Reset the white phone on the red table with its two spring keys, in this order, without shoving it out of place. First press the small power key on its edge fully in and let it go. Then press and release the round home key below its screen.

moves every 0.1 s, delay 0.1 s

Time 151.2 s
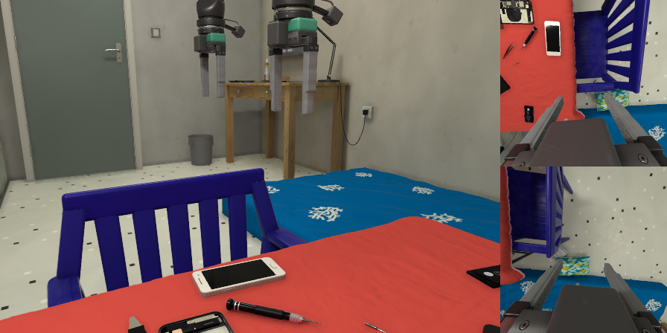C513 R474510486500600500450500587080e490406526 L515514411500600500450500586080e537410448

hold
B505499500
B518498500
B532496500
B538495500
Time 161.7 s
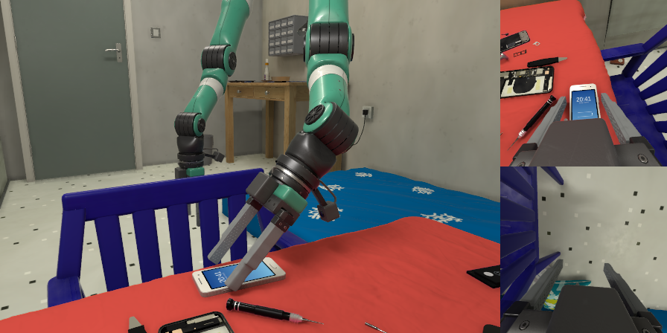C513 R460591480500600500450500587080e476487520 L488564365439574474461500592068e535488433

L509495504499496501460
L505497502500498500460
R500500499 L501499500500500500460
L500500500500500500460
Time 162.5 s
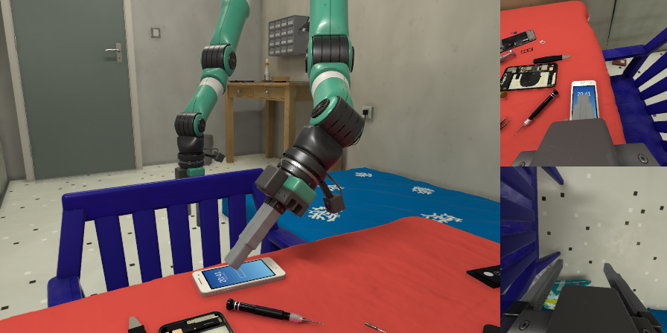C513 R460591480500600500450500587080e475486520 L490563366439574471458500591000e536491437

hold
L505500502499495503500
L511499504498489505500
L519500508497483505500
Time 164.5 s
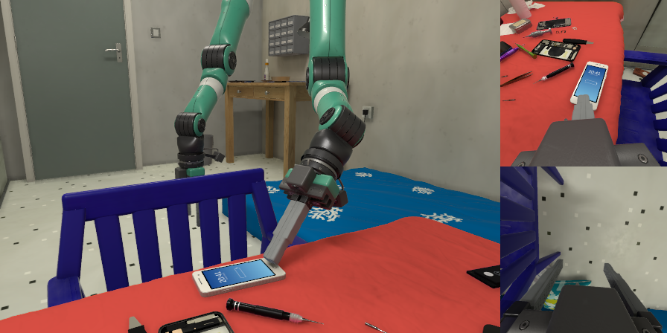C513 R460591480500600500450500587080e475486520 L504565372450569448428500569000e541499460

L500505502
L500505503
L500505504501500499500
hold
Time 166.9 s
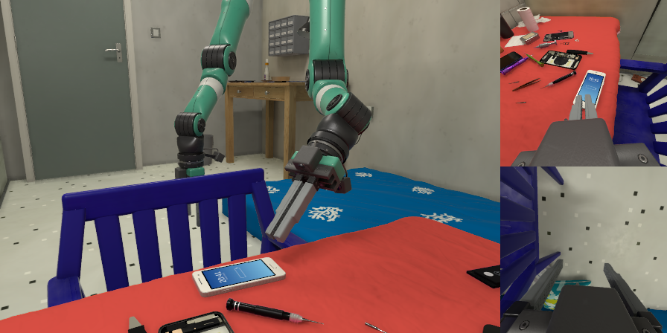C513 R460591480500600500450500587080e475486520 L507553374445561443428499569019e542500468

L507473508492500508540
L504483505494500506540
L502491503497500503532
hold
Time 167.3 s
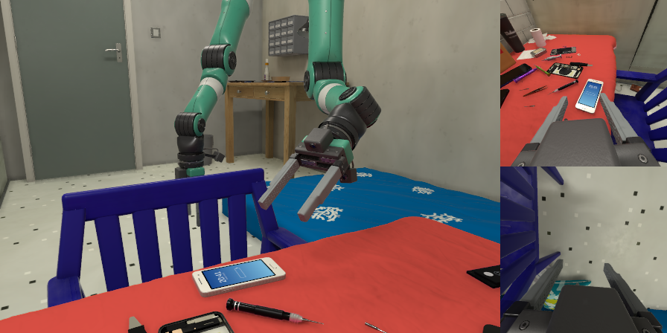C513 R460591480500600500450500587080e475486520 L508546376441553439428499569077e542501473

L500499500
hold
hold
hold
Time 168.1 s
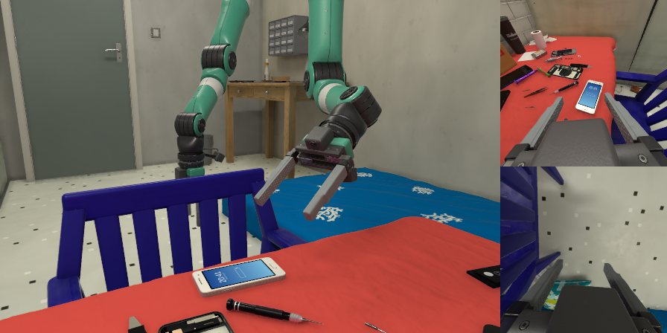C513 R460591480500600500450500587080e475486520 L508546376441553439428500569080e542501473

hold
hold
hold
hold
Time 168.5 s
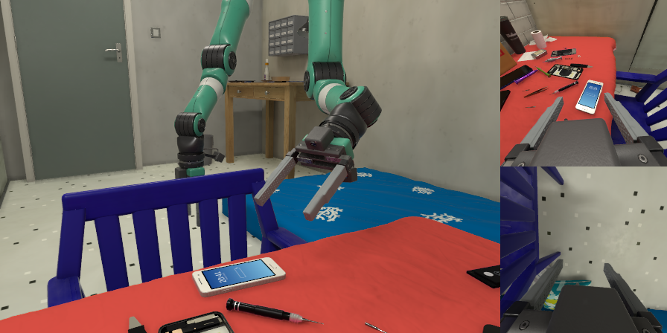C513 R460591480500600500450500587080e475486520 L508546376441553439428500569080e542501473

hold
hold
hold
hold
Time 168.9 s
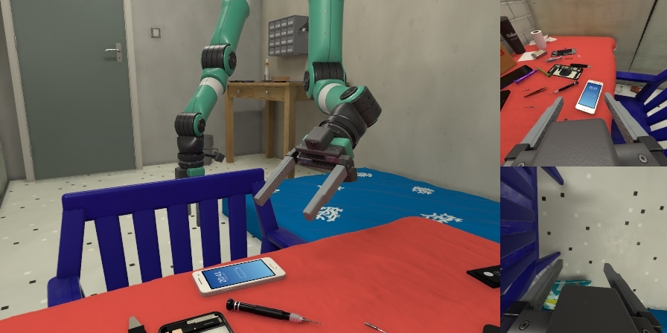C513 R460591480500600500450500587080e475486520 L508546376441553439428500569080e542501473

done
